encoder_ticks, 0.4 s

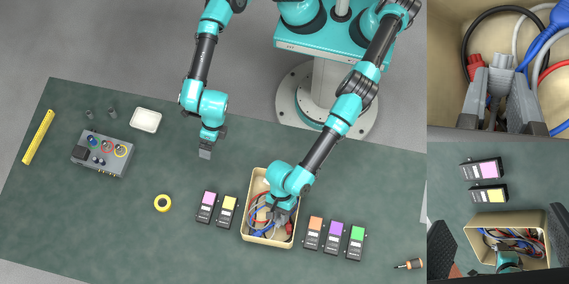R joints 0 38 62 154 -61 96, 773 -263 271, 34 -7 -94, -94 -1 -34, 94. L joints -13 72 36 136 -51 14, 894 13 59, 53 15 -84, -18 -94 -28, 22. Camera 1394 164 2053, -33 -22 -92, -32 94 -11
2050,2485,2752,3797,1359,3136,94,1900,2872,2459,3600,1467,2209,22

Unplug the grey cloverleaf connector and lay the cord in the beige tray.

2050,2485,2753,3797,1359,3136,94,1900,2872,2459,3600,1467,2209,48
